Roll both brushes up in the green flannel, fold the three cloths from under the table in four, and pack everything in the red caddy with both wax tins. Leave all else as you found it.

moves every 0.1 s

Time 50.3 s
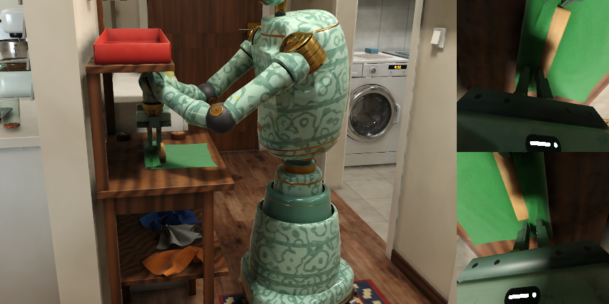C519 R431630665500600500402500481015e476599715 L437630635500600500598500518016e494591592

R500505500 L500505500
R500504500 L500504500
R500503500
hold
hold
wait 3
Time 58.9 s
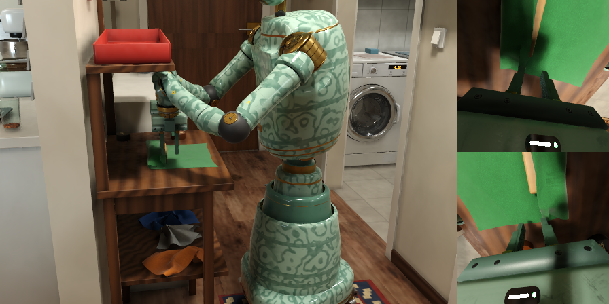C519 R440630678501600500402501482033e479604731 L451629623500600500598500518033e503594576

R488500501 L488500492
R491500500 L491500495500500501500
R493502500 L494502498
R496504499 L496505499
R498507499 L497507499
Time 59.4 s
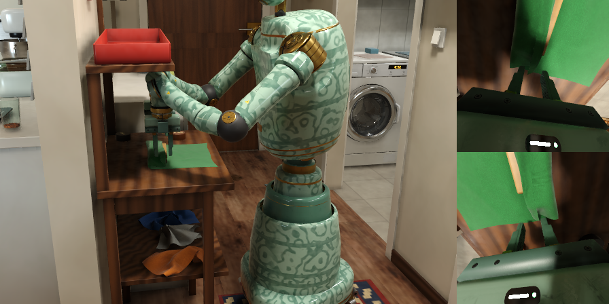C519 R435630678501600500402501482033e478603729 L446630619500600500598500519034e502593577

R498508500 L498508500
R498509500 L499509500
R498510500e503503499 L499510500
R499511499 L499511500
R500511500 L500511500
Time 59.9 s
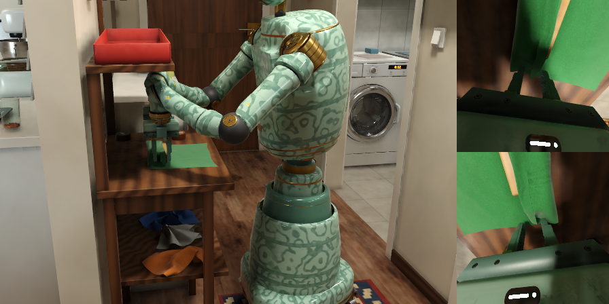C519 R434634678501600500402501482033e480605727 L445634619500600500598500519034e503596579

R500509500 L500510500
R500508500 L500508500
L500505500e502503504
Le501502503
hold
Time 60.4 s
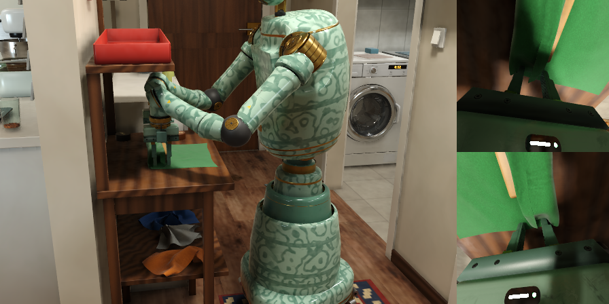C519 R434637678501600500402501481033e482606726 L445637619500600500598500519034e504598581

hold
R501501500500500501496 L502501500500500500495
R502501501500500501491 L503501500500500500490
R504501501500500500500 L503501500
R504501501500500500495 L503501501500500500495
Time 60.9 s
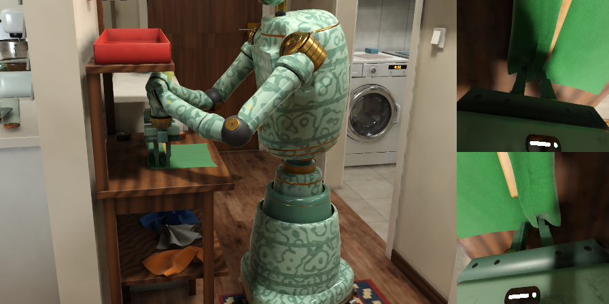C519 R434637678500600500402500482024e482607726 L445637619500600500598500519024e505598580

R503501501 L503501501
R503501501500500500495 L504501501500500500495
R503501501 L504500500
R503501500500500500496 L503500501500500500496
R503501500 L503501501
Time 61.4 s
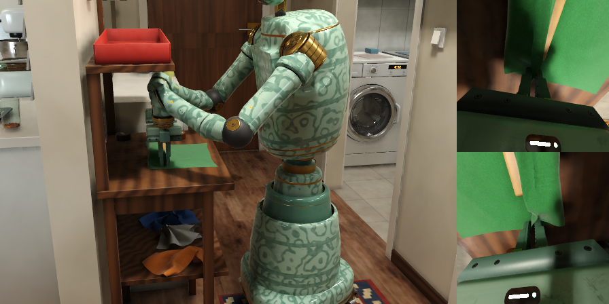C519 R436637678500600500402500481010e483607727 L447637620500600500598500519010e505598579

R504501501500500500490 L503501501500500500495
R504501501 L503501500500500500495
R503500501 L503501501
R502500500
R501501500 L501501500
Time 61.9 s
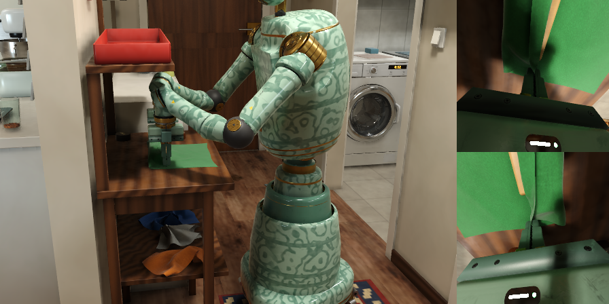C519 R437637678500600500402500481002e483608728 L448637620500600500598500519002e506599579

hold
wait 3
R501499500499500502500 L501499500499500502500
R501498500499500505500 L501498500499500505500
R501497501499500508500 L501497500499500508500
R501497501498500509500 L501497500498500509500
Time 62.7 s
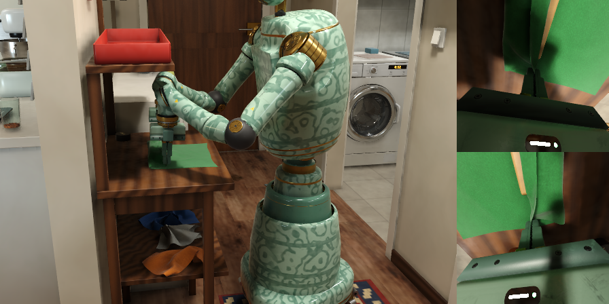C519 R437637678495600499402495481002e486610729 L448637620495600499598505519002e508599577

R501496501498500509500 L501496500498500509500
R501496500498500510500e510507505 L501496500498500510500
R501496500498501511500 L502497500498500511500
R502497501498500512500 L502497500498500512500
R502498501498500512500 L502498500497500512500
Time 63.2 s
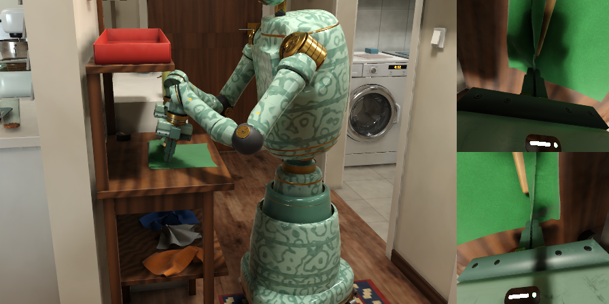C519 R438634679475597495405475482002e493614731 L449634620475597495595525518002e513603575

R501498501497501513500 L501498500497500513500
R501499501497501513500 L501499500498500513500
R501499501498500513500 L502499500498500513500
R501499501498500513500e522509503 L502499499497500513500
R501499501497500513500 L502499500497500512500
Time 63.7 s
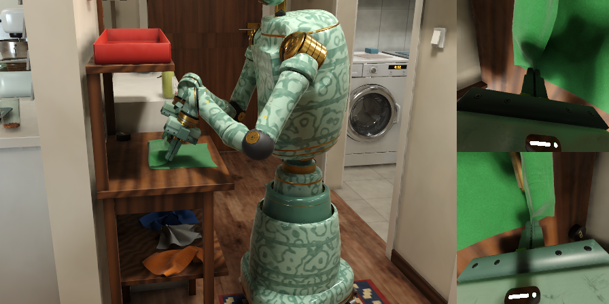C519 R438633679454588491413453483002e506620731 L450633620453588491586547516002e521606572

R502500501497500512500 L502500500498500512500
R502500501498501512500 L502500500498500512500
R501500501498501512500 L502500500498500512500
R501500501498500511500 L501500500498500511500
R501500501498500510500 L501500500498500510500
